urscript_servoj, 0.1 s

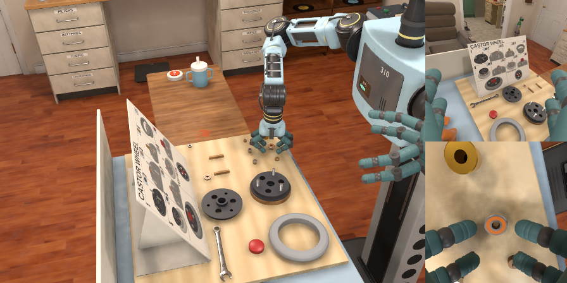R joints 65 57 -93 128 64 -80 -86, 339 -175 19, 0 0 -100, -93 36 0, 32, tips 19 -24 109, 19 24 109, -19 24 109, -19 -24 109. L joints -4 48 72 134 -68 91 -90, 334 345 445, 78 -56 -28, -55 -83 11, 112, tips 19 66 131, 19 -66 131, -19 -66 131, -19 66 131. Torso joints 740. Base. Camera 721 883 942, -14 -78 -62, -98 21 -4
servoj([1.1408, 1.0012, -1.6249, 2.2294, 1.1225, -1.3909, -1.5001]) # right
rq_move(181) # right
set_thumb([0.019, -0.024, 0.109]) # right
set_index([0.019, 0.024, 0.109]) # right
set_middle([-0.019, 0.024, 0.109]) # right
set_ring([-0.019, -0.024, 0.109]) # right
servoj([-0.0655, 0.8380, 1.2637, 2.3430, -1.1839, 1.5797, -1.5704]) # left
rq_move(0) # left
set_thumb([0.019, 0.066, 0.131]) # left
set_index([0.019, -0.066, 0.131]) # left
set_middle([-0.019, -0.066, 0.131]) # left
set_ring([-0.019, 0.066, 0.131]) # left
set_torso([0.740])
set_base([0.000, 0.000, 0.0000])

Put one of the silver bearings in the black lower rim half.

rq_move(203) # right
set_thumb([0.019, -0.019, 0.109]) # right
set_index([0.019, 0.019, 0.109]) # right
set_middle([-0.019, 0.019, 0.109]) # right
set_ring([-0.019, -0.019, 0.109]) # right
set_base([0.000, 0.000, -0.0001])
